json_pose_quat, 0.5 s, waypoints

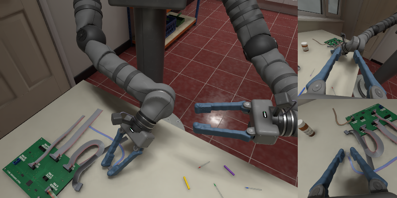R 657 -10 20, 54 -51 -67, -68 -73 0, 21. L 575 225 199, -5 -98 -17, -100 4 7, 44. Camera 913 159 593, -69 -13 -71, -17 98 -1
{"right": {"position": [0.657, -0.010, 0.020], "rotation": [0.149, 0.850, -0.335, 0.378], "gripper": 0.021}, "left": {"position": [0.575, 0.225, 0.199], "rotation": [0.481, 0.547, -0.535, 0.428], "gripper": 0.044}}

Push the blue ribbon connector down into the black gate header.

{"right": {"rotation": [0.147, 0.848, -0.336, 0.381], "gripper": 0.007}}
